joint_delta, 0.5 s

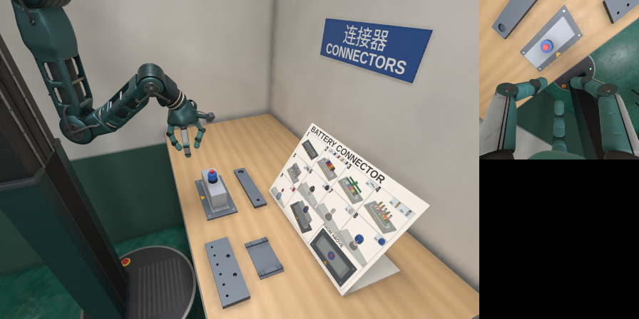R joints 21 -11 138 26 -95 146, 330 -45 1024, -1 0 -100, -92 -38 0, 45, tips 0 -31 152, 27 15 153, -27 16 153. Torso joints 834. Base. Camera 287 -736 1432, 25 79 -56, 95 -31 -2

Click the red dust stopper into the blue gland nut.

done
